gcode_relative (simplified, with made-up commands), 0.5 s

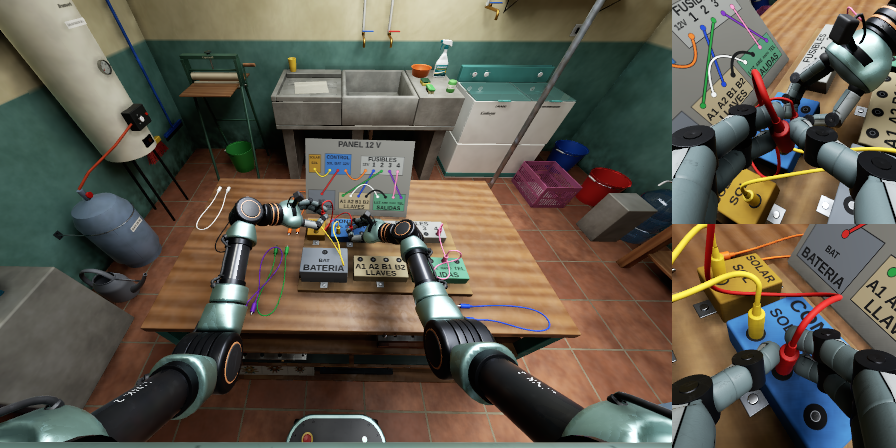R 703 -54 88, 57 64 -52, 80 -57 18, 4, tips 0 -10 145, 12 9 146, -12 13 147. L 659 41 207, 45 -77 -45, -89 -40 -21, 4, tips 0 11 145, 12 -8 146, -12 -12 147. Base. Head 0 48. Camera 132 0 746, 67 0 -74, 0 -100 0

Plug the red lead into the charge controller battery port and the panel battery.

T1 G91 G1 X-0.4 Y0.2 Z-12.2 A0.0 B0.0 C0.0 S0.0
T1 M100 (thumb) 0.0 5.2 -3.2
T1 M100 (index) 0.0 -4.8 -2.8
T1 M100 (middle) 0.0 -4.8 -2.8
T2 G91 G1 X-0.3 Y0.0 Z0.2 A0.0 B0.0 C0.0 S0.0
